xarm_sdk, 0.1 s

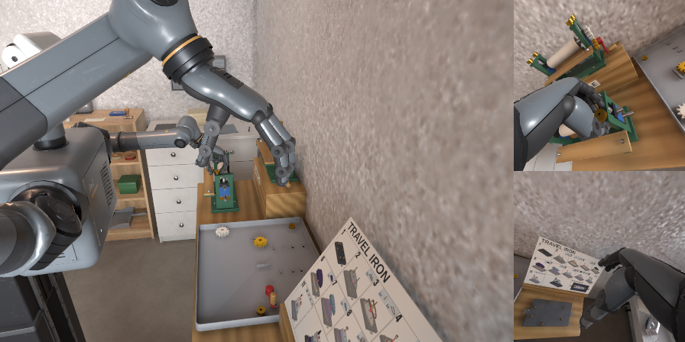R 412 -331 589, 0 0 -100, 91 -42 0, 96, tips 17 -13 122, 29 106 123, 6 107 125, -18 107 121. L 445 458 197, 0 -1 -100, -98 -18 0, 29, tips 17 -23 123, 26 -70 124, 6 -69 124, -13 -40 66. Base. Camera 339 -730 775, 20 88 -44, 97 -22 1
right.set_servo_cartesian([411.8, -330.8, 589.4, -179.8, -0.1, 65.0])
right.set_gripper_position(850)
right.move_thumb(16.8, -12.7, 121.9)
right.move_index(29.1, 106.0, 123.5)
right.move_middle(5.6, 107.0, 124.6)
right.move_ring(-18.0, 106.8, 121.1)
left.set_servo_cartesian([445.1, 457.9, 197.2, 179.8, -0.4, -79.8])
left.set_gripper_position(261)
left.move_thumb(17.0, -23.5, 123.3)
left.move_index(25.6, -69.6, 124.5)
left.move_middle(5.6, -69.4, 124.1)
left.move_ring(-13.1, -40.3, 66.2)
base.move(0.0, 0.0, 0.0)

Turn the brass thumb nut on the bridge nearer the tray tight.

right.set_servo_cartesian([412.5, -331.0, 589.0, -179.8, -0.1, 65.0])
left.set_servo_cartesian([447.4, 458.1, 196.9, 179.7, -0.3, -51.5])
left.move_thumb(16.9, -23.3, 123.3)
left.move_index(25.1, -70.0, 124.4)
left.move_middle(5.6, -69.5, 124.1)
left.move_ring(-13.2, -40.4, 66.0)
